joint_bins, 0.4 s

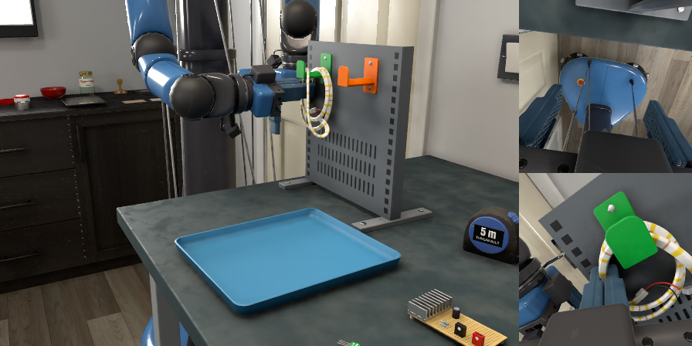R joints 1 14 73 90 -95 -70, 510 -5 194, -5 100 0, 93 5 -37, 6. L joints -29 2 112 0 -114 30, 387 42 96, 0 0 -100, 0 -100 0, 94. Torso joints 772. Camera 1342 -459 323, -88 38 -30, 40 92 -1

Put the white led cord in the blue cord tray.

129 127 139 130 126 122 0 127 128 128 128 128 128 255 128
